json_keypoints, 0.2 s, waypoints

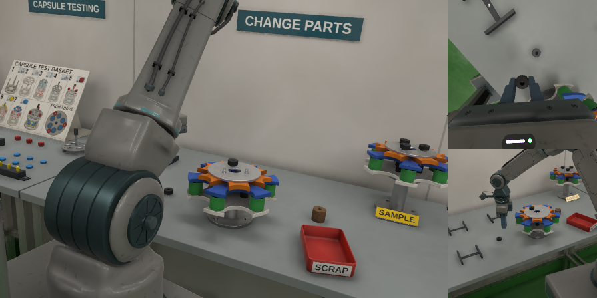R 511 282 129, 0 1 -100, 95 -32 0, 25. Base. Camera -242 -330 476, 83 47 -30, 52 -85 8
{"arm": {"points": [510.3, 280.2, 249.5, 489.4, 289.3, 129.5, 532.3, 274.5, 129.5]}, "base": [0.0, 0.0, 0.000]}

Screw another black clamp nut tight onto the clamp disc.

{"arm": {"points": [519.8, 207.0, 328.2, 511.0, 203.4, 208.1, 528.9, 212.3, 208.2]}}
